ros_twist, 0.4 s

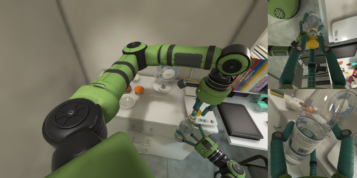R 465 153 113, 0 100 0, 50 0 86, 83. L 453 139 277, 0 0 -100, 54 84 0, 30. Camera 97 67 663, 40 58 -71, 82 -57 0

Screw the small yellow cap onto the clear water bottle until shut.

right_twist: {linear: {x: 0.000, y: 0.000, z: 0.000}, angular: {x: 0.00, y: 0.00, z: 0.00}}
right_gripper: {position: 0.075}
left_twist: {linear: {x: 0.000, y: 0.000, z: 0.000}, angular: {x: 0.00, y: 0.00, z: 1.88}}
left_gripper: {position: 0.021}
